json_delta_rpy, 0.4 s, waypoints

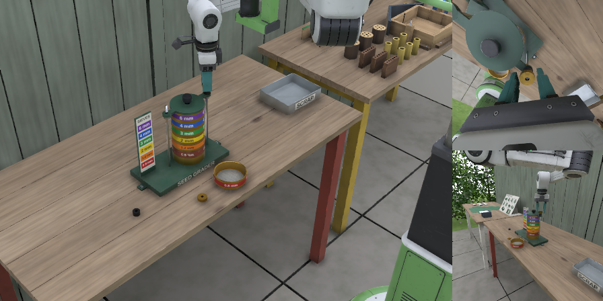R 718 75 260, 0 0 -100, 78 -62 0, 38. Base. Camera -408 1129 1201, 55 -56 -62, -71 -71 1

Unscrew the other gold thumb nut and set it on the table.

{"arm": {"position": {"x": -0.2, "y": 0.4, "z": -0.6}, "rotation": {"roll": 0.0, "pitch": 0.0, "yaw": -50.2}, "grip": 0.41}, "base": {"forward": 0.2, "left": -0.2, "turn_left": 0.0}}
